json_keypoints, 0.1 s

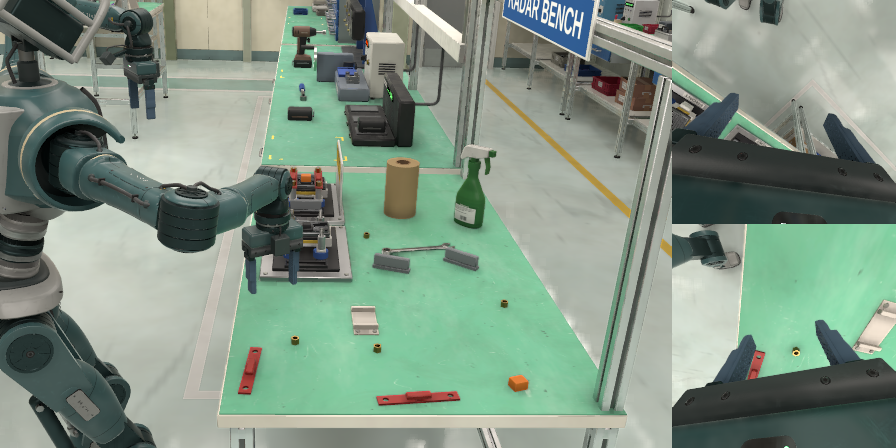R 372 -347 944, 1 0 -100, 100 -5 1, 78. L 328 256 1162, 0 0 -100, 0 100 0, 110. Base. Camera -235 -1491 1619, 51 77 -39, 84 -54 3
{"right": {"points": [371.2, -347.2, 1064.5, 323.1, -344.7, 944.2, 420.7, -349.4, 944.8]}, "left": {"points": [328.2, 256.5, 1282.3, 328.1, 321.3, 1162.2, 328.0, 191.3, 1162.5]}, "base": [0.0, 0.0, 0.000]}

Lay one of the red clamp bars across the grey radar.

{"right": {"points": [335.3, -388.6, 1057.3, 287.6, -377.9, 937.3, 382.7, -400.3, 937.3]}, "left": {"points": [328.1, 256.5, 1282.3, 328.1, 321.3, 1162.3, 328.0, 191.3, 1162.4]}, "base": [0.2, 0.0, 0.000]}
